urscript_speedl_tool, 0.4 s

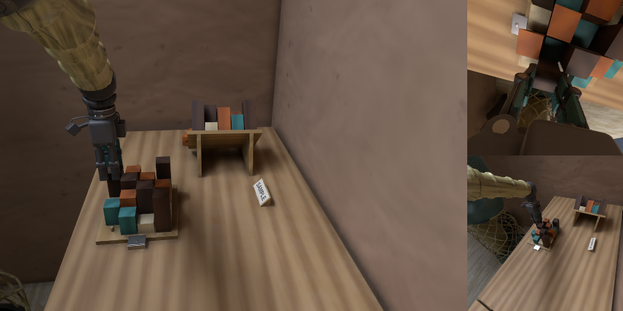R -302 475 810, 1 100 1, 15 1 -99, 37. Base. Camera 591, 1 47 88, 100 -3 0

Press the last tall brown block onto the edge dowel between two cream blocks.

speedl(in_tool([0.002, 0.000, 0.000, 0.00, 0.01, 0.00]), a=5)
rq_move(140)
set_base([0.000, 0.000, 0.000])
